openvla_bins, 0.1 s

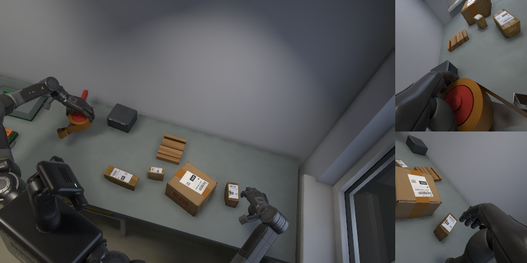R 195 301 1305, -19 47 86, -13 -88 45, 73, tips 15 3 124, 21 91 126, 4 90 125, -12 92 122, -28 92 108. L -581 -64 1598, -7 63 78, -100 -8 -3, 96, tips -1 14 119, 26 -105 121, 4 -105 124, -16 -97 121, -32 -83 110. Base. Camera 1387, 16 -61 -77

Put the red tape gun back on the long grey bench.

128 128 128 128 128 128 194 128 128 128 128 128 128 128 128 128 128 128 128 128 128 128 126 135 136 128 128 128 237 128 128 128 128 128 128 128 128 128 128 128 128 128 128 128 128 128 128
